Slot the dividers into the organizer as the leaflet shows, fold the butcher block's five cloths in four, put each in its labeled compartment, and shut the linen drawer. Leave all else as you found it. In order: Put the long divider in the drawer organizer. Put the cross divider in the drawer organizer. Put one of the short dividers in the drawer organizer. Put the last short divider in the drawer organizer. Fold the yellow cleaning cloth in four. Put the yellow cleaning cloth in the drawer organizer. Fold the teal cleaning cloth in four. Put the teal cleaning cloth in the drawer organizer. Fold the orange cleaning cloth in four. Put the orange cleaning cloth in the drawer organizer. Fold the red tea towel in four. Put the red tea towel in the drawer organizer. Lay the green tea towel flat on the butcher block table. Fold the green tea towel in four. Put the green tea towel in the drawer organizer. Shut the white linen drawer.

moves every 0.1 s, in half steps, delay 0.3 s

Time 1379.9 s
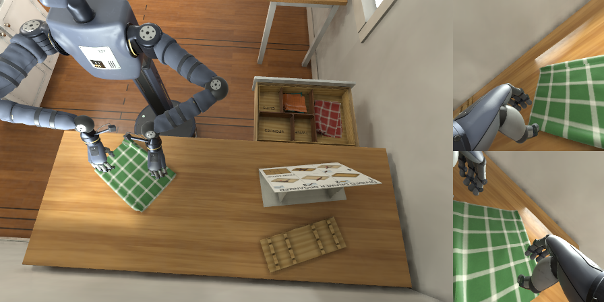C573 R367741312502600500516500401042t515518625i521575626m504575625r488576622l472577609e288661345 L423739305499600499498501600042t515481624i521425625m504424625r488424622l473422610e493678371

R498498463499468497500e492486504 L476504522500468500500
R500498461499468497500e499488502 L476504522500468500500
R498498463498466499500e506490499 L476504522500468500500
R500498464498466499500e508488498 L476502522499468502500
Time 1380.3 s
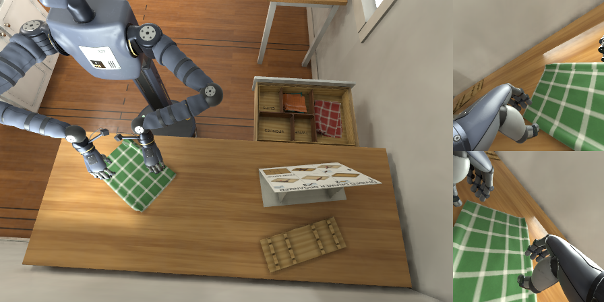C573 R367740302502600501543500410042t515518625i521575626m504575625r488576622l472577609e285659347 L418739310498600498471501596042t515481624i521425625m504424625r488424622l473422610e486681363

R500500461501466498500 L476504522499470502500
R501500460499468497500 L474506521500470500500
R505508460498470499500 L471514519500474500500
R507522464498472499500 L469522518500480500500
